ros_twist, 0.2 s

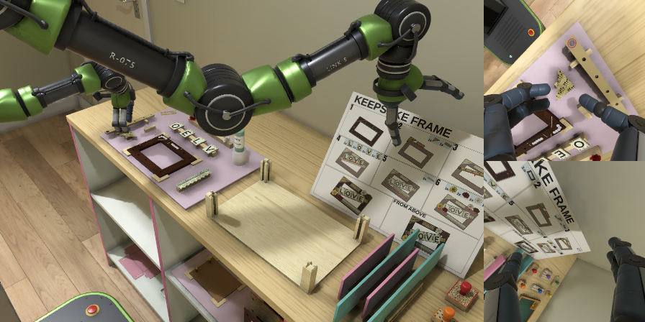R 721 -590 327, 61 -35 -71, 61 -36 71, 126, tips 0 -75 146, 12 74 147, -12 74 147. L 449 210 52, 0 0 -100, 73 69 0, 38, tips 0 29 129, 12 -27 130, -12 -27 130. Base. Camera -78 -876 769, 56 58 -60, 73 -69 1

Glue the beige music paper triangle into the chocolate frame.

right_twist: {linear: {x: 0.000, y: 0.000, z: 0.000}, angular: {x: 0.00, y: 0.00, z: 0.00}}
right_gripper: {position: 0.126}
right_thumb: {thumb_x: 0.000, thumb_y: 0.000, thumb_z: 0.000}
right_index: {index_x: 0.000, index_y: 0.000, index_z: 0.000}
right_middle: {middle_x: 0.000, middle_y: 0.000, middle_z: 0.000}
left_twist: {linear: {x: 0.001, y: 0.003, z: -0.001}, angular: {x: -0.01, y: 0.00, z: 0.02}}
left_gripper: {position: 0.038}
left_thumb: {thumb_x: 0.000, thumb_y: 0.000, thumb_z: 0.000}
left_index: {index_x: 0.000, index_y: 0.000, index_z: 0.000}
left_middle: {middle_x: 0.000, middle_y: 0.000, middle_z: 0.000}
cmd_vel: {linear: {x: 0.000, y: 0.000}, angular: {z: 0.00}}
